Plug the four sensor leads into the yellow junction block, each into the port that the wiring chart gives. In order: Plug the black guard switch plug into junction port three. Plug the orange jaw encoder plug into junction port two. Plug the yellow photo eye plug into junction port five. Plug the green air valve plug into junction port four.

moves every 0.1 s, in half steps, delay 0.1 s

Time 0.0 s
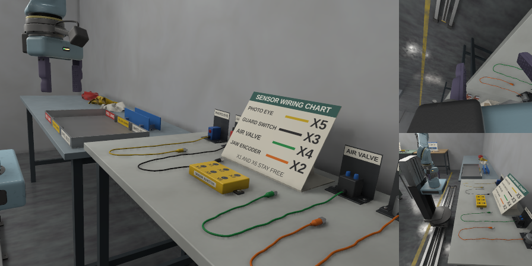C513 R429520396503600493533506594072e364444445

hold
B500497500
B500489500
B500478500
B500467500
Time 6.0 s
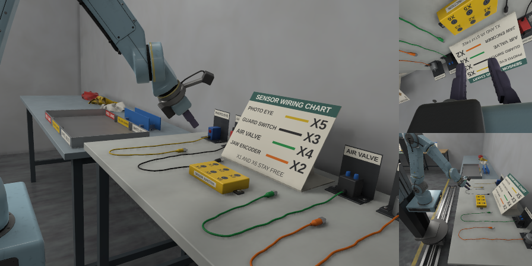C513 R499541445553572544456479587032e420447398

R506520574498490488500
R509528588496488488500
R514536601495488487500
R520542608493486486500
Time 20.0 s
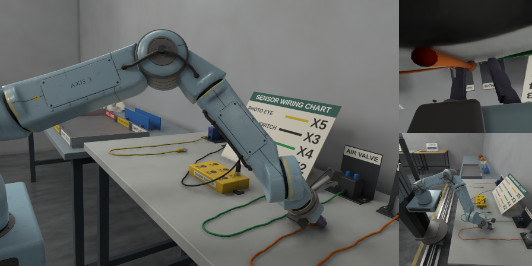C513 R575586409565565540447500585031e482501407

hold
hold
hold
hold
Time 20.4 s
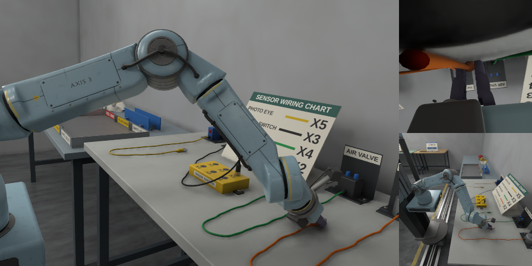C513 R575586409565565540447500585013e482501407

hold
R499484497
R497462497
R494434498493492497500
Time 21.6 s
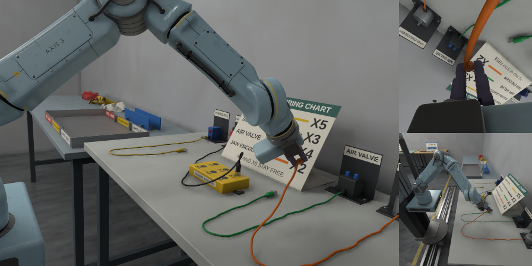C513 R563552420562568540422558522012e463476411

R435498588433426463500e453472535
R435502588435426464500e453476535
R435502588437426465500
R438500587437426463500
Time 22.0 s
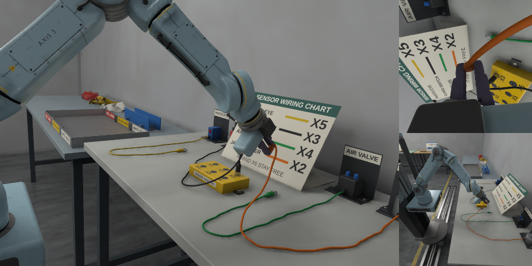C513 R547551442559571539455569443012e452469418

R438502587437426463500
R438506587438426466500
R439514585440428467500
R447526575450436470500
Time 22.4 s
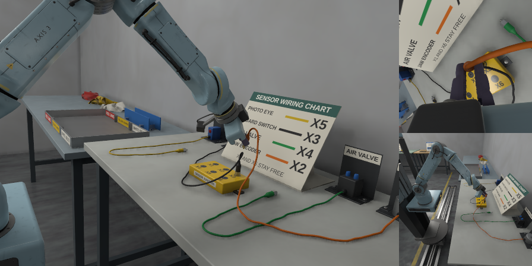C513 R534552461556573538514537408012e444465424

R456538560458446476500e487512536
R467550543466458482500e483526562
R479560530476468486500e486538574
R491556516486480492500
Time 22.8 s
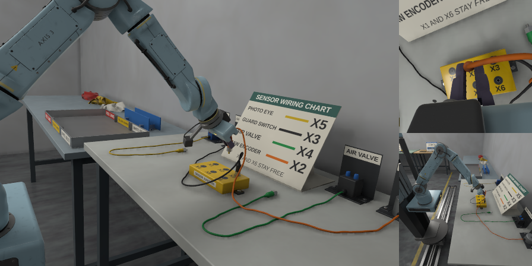C513 R525561473555575537551505414012e440468433

R498540504
R498524499498498499500
hold
hold
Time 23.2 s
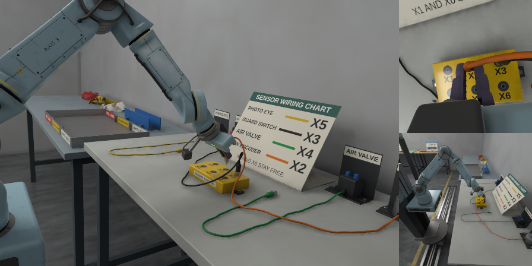C513 R524569474554575537556500417012e439474442

hold
hold
R501506498
R503512497
R503516499502500501500
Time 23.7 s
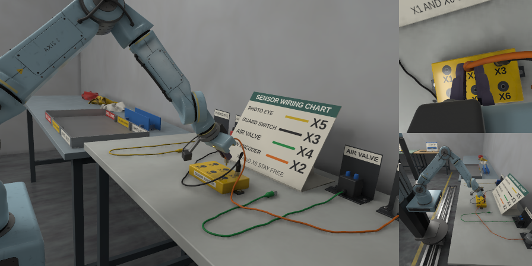C513 R525570474554575537556500417012e439475442

R500512500
R498512499
R500512500
R500516500
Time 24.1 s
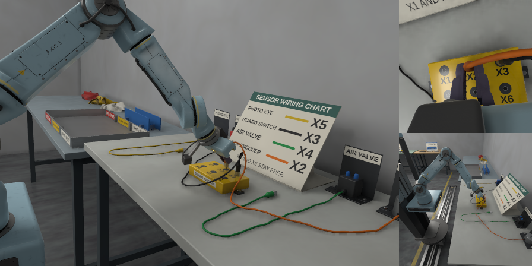C513 R525573474554575538556501417012e440477445

R502520501
R502526501
R502530501
R502530501
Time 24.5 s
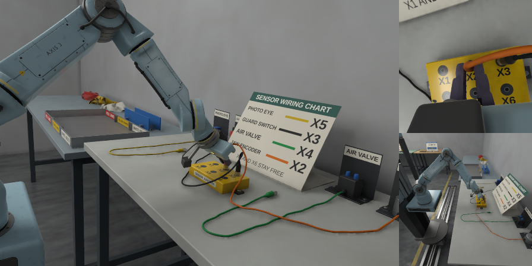C513 R525575473555574538556501417012e440479447

hold
hold
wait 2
R501514498
R501508498
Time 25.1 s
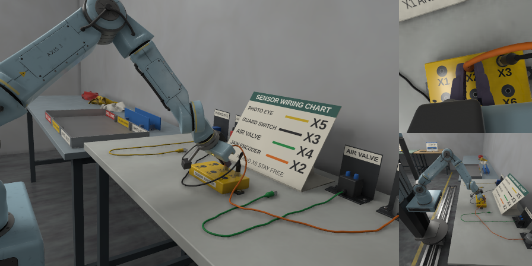C513 R525575474555574539556501417012e440480448

R501502498
R501498498
hold
hold
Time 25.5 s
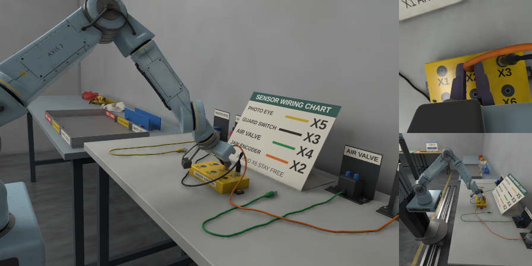C513 R525575474554575538556501417012e440479447

R501498498498500499510
hold
hold
hold
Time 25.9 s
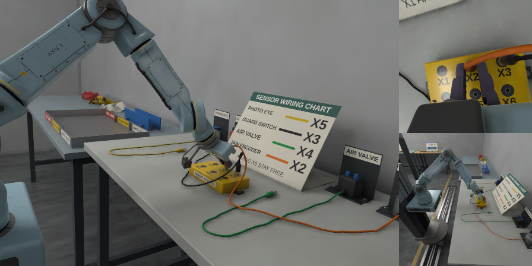C513 R525575474554575538557501418022e440479447

hold
hold
R493488495
R482476490e485474483
R469460481
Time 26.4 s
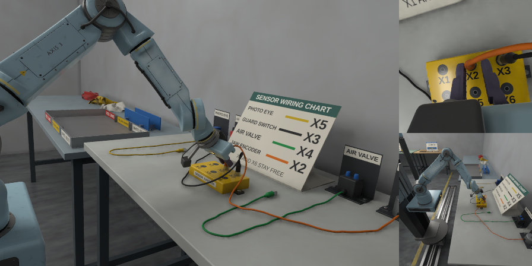C513 R524574473554575538556500417023e439478446

R460448477502500501500
R452440476504502502500
R448438479507510505510
R443446502517524511500
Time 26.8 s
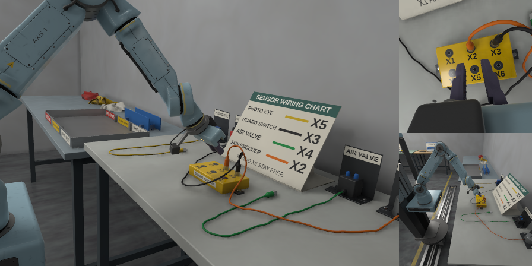C513 R515562468555575538555502417023e432468439

R439456527529540519500
R440474551543556527500
R443488563554568531500
R450498573559574535500
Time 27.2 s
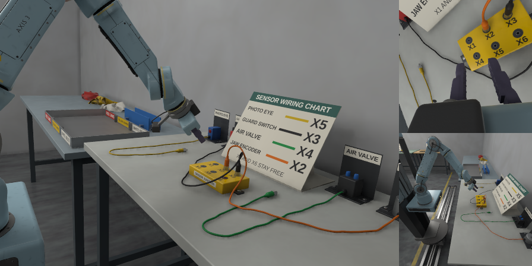C513 R502554475556574538521532408033e421459433

R455502577561576536500
R455504577563576537500
R456504575563574537500
R462502566558566533500
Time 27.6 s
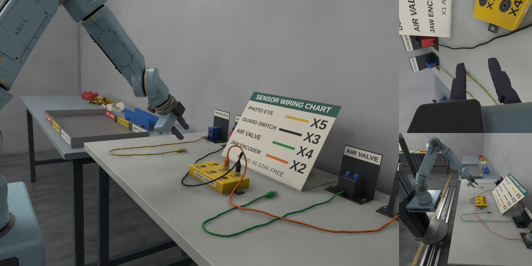C513 R492554491558571539461567437033e412461441

R464502561550560530500
R467502558549556529500
R471504555549554527500
R471508553548554526500
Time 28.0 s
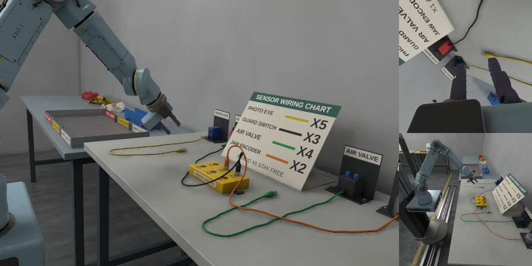C513 R485555504560570540427568490033e404465449

R473514556549554527500
R477522555551554528500
R483530551550552530500
R489544547550552530500
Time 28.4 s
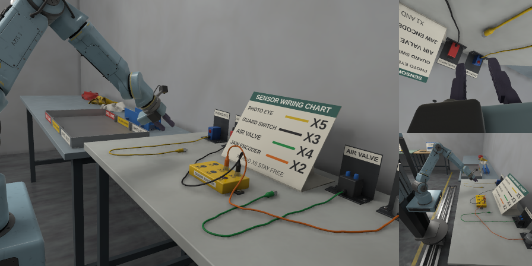C513 R479559517562568540422546543033e396473458

R499556545553556529500
R507564535546548525500
R514564523537538520500
R517550511525524513500
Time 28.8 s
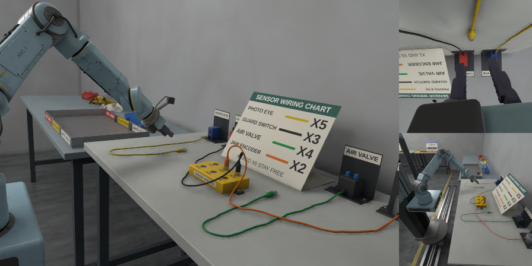C513 R479571525563566540440509580033e394485468

R511534509510510506500
R506516502
R502508501500500500500
hold
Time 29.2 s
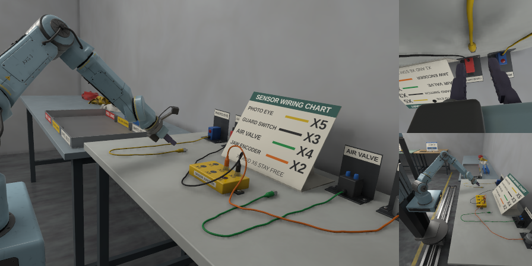C513 R482577526564566540447500585033e395492472

hold
R513510510
R524524521
R531534524500502500500
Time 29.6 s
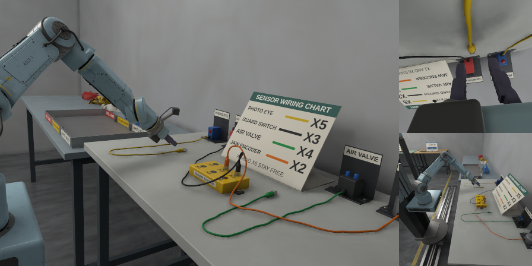C513 R483579528564566540447500585033e396493473

R529534523
R524526516e517536516
R518518510e509524510
Re505512504
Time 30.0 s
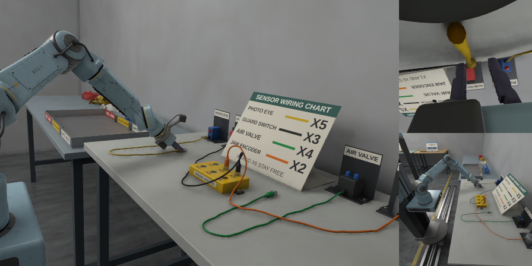C513 R489585532564566540447500585033e402501477

hold
R500500500
R499500502500500500468
hold
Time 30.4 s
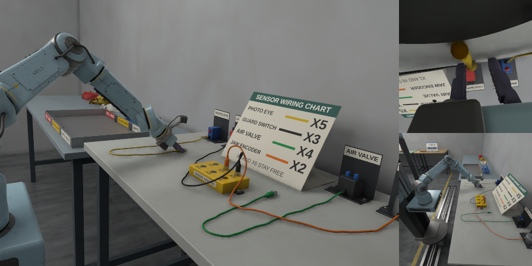C513 R490586533564566540447500585032e402503477

R500500500
hold
hold
hold
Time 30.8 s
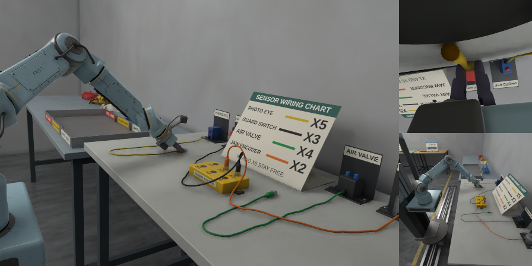C513 R490586533564566540447500585013e402503477

hold
hold
R498486499
R496466498
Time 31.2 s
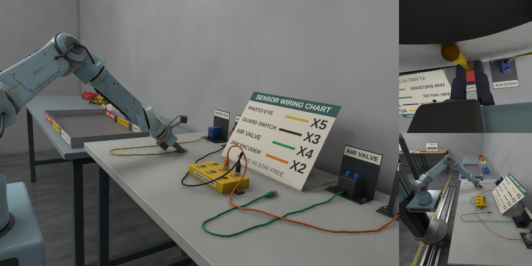C513 R490586533564566540447500585012e402503477

R495440496493494495500
R494420493482484490500
R495410487468468482500
R500408478454454475500
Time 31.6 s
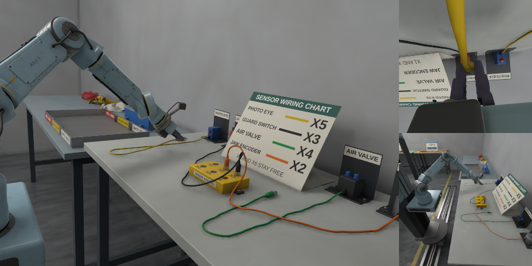C513 R488572532564566540440511579012e403493472

R507416462443442470500
R516426446436434467500e565414412
R527444429433430463500e565428412
R534466419433428463500
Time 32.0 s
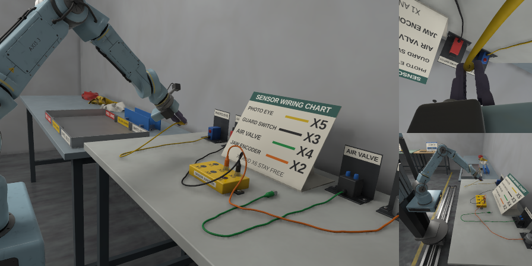C513 R491554522562568539422553532012e412474456

R538484414433426463500
R541494413435426464500
R536502418440432467500
R535502421444436468500e527480455
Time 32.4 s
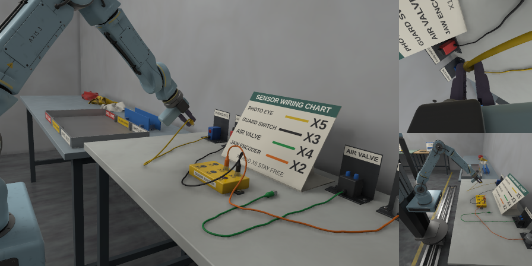C513 R498551504560570539442571460012e422464441

R534502423444436468500e537482448
R538502418442434467500e542482442
R536506418442432467500e542486440
R537512416442428467500e546490437
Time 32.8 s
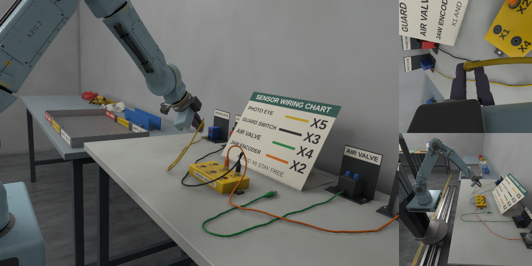C513 R506551486558572538491552415012e429460430

R537522422444430468500
R534538430450436470500
R526554444459446474500
R516560466473464482500
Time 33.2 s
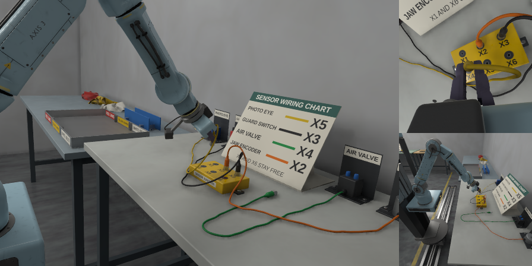C513 R513558470556574538544512411012e440460417

R506558485482478490500
R502542496
R499524497
R498510499
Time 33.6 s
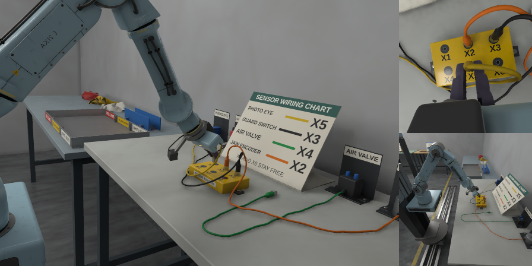C513 R515568467555575537556500417012e450465414

hold
hold
hold
R500508500499500497500
R501516498
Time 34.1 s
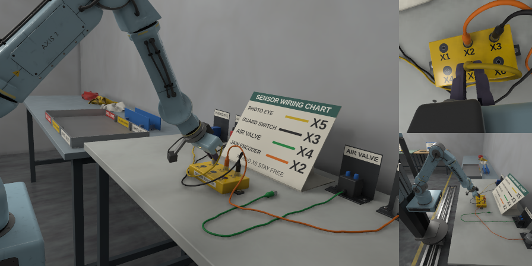C513 R515569467555575537556500417012e450466414

R501518498
R501514498
R500512500
R500512500
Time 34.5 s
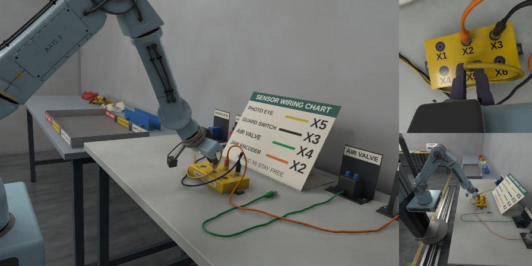C513 R515573467556574537556499417012e453468415

R502516501
R502522501
R502526501
R502530501
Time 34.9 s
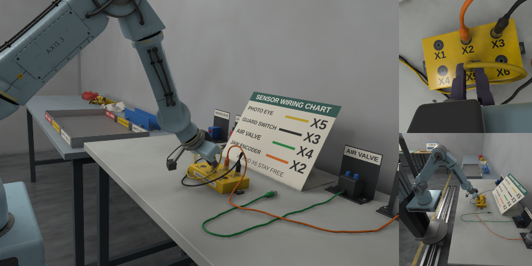C513 R514574467557574537556498417012e454469415

R502524501
hold
hold
R502516501
R502510501
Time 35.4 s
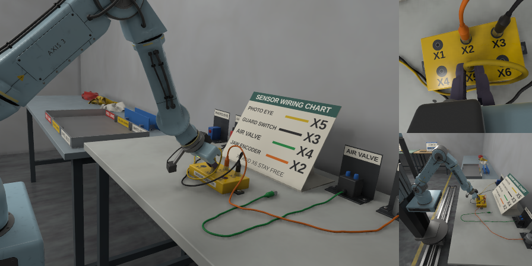C513 R514575467557573538556499417012e455470415

R502504501
R502500501
R501498498
hold
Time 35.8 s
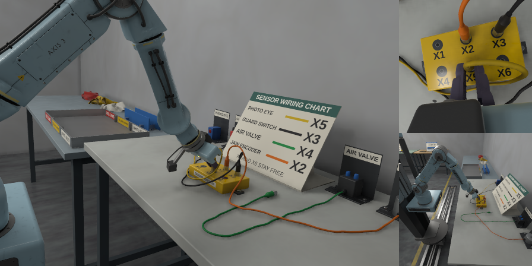C513 R515575467556574537556499417012e455470415

hold
R500498500500500500510
hold
hold
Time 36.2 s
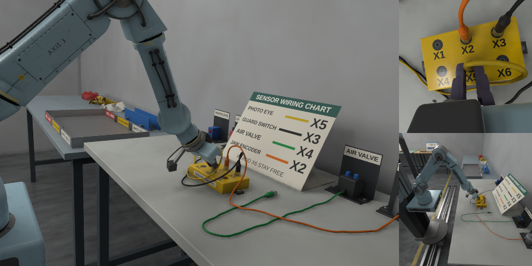C513 R515575467556574537556499417015e455470415

hold
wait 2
R495492496
R488484493
R477470488
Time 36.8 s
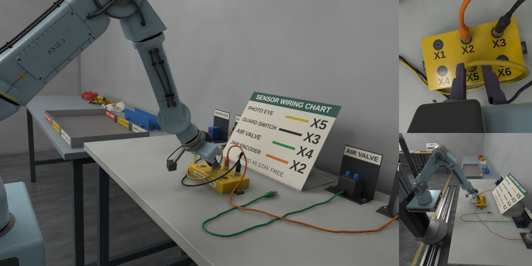C513 R514574467556574537556499417023e454469415

R468462482
R464454478
R465452475499502502500
R471450471507508505500
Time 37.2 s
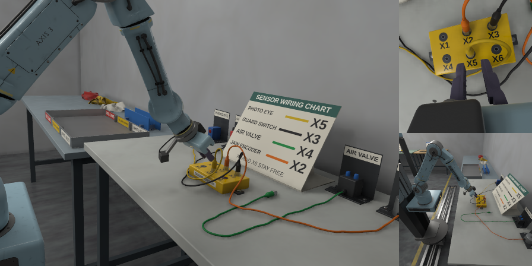C513 R508567463556574537556499417023e446462411

R482452464516520509509
R507462457529536519500
R527472457541550526500
R544482456550562530500
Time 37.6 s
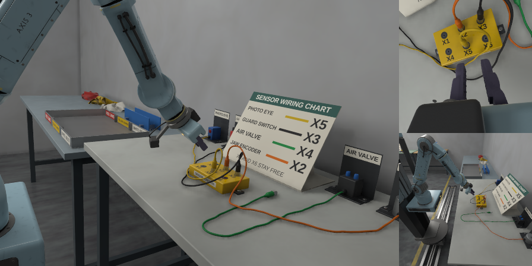C513 R504557457556574537547509412023e439455402

R551492461555568534500
R556500465559568535500
R558502465561570536500e551530430
R558504465560570538500e549532434
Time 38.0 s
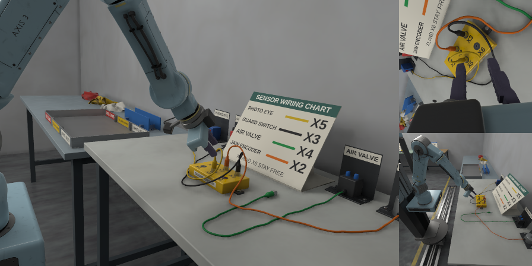C513 R513554448557573539497549413032e446457389

R558504470560570538500
R558508470561568536500
R558512470561568536500
R557520472562568539500
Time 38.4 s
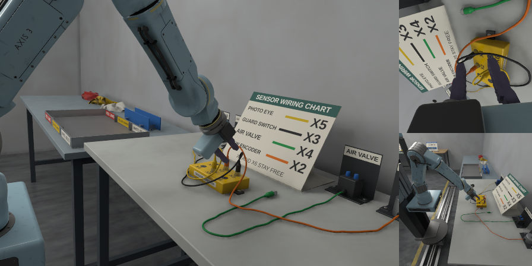C513 R527555440558570541438571467032e456465376

R554526479562568539500
R552536485561568541500
R547544491560564538500
R539552499556560536500
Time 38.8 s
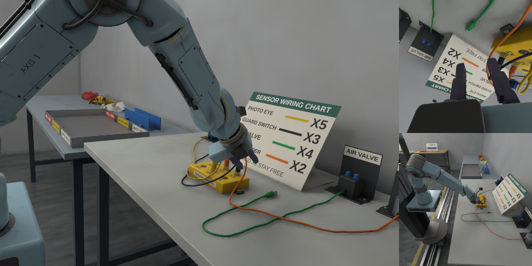C513 R539560435559568543419548535032e466477364

R532556500552554532500e553604446
R522552509541542526500e546600458
R518548508529530519500
R511536509516516509500
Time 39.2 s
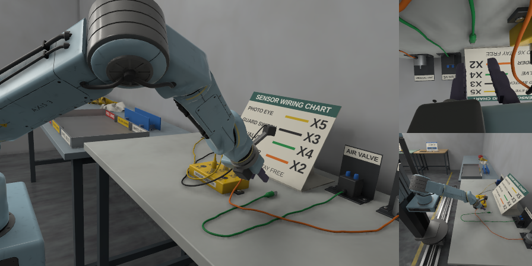C513 R547572435560566544435508576032e477498353

R506524507
R501510503500500500500
hold
hold
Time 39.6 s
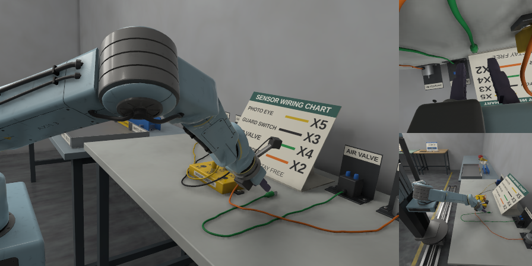C513 R549577437561566545441500581032e481506352

R512512514500498500500
R523522527500496500500
R529530534500496500500
R527530529498496499500
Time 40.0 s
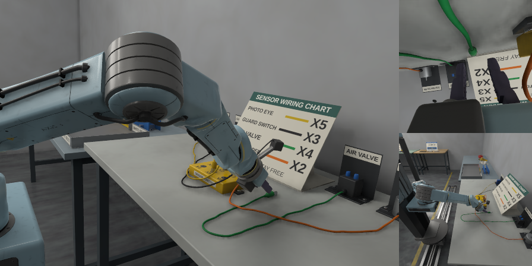C513 R550579439560566545440500580032e483508355

R522526520
R514518512
R507508505
hold
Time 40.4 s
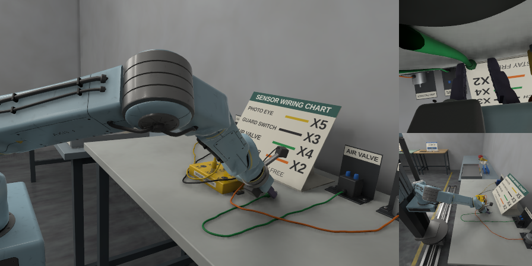C513 R556585444559566546438500579032e486512361

R500502500500500500469
hold
hold
hold
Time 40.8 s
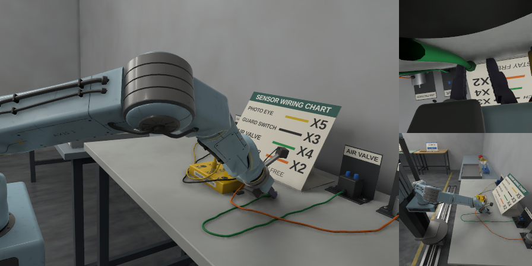C513 R556585445559566547438500579026e486513362

hold
hold
hold
hold
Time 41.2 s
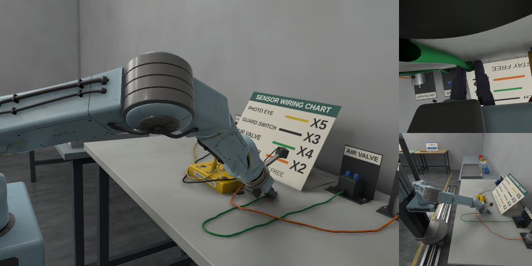C513 R556585444559566546438500579013e486513361

R501488498
R499470497
R494446498495494496500e481444509
R493430497487486490500e471422518
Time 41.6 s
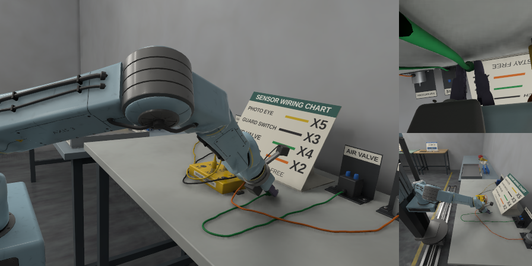C513 R556582444559566546438500579012e485510362

R490418498471470481500e459398537
R484418502460458472500e448388557
R479428509457452469500e446398562
R474444511458454472500
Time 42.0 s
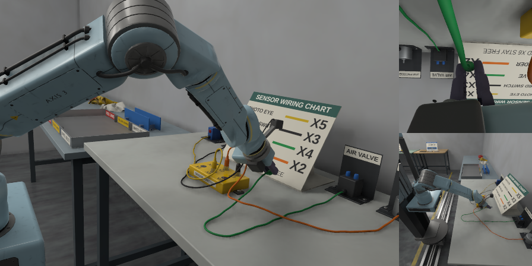C513 R554566444559567545425524562012e477490369

R472452514456454471500
R458456528447444465500
R443462539439434459500e451448545
R435474547436428456500
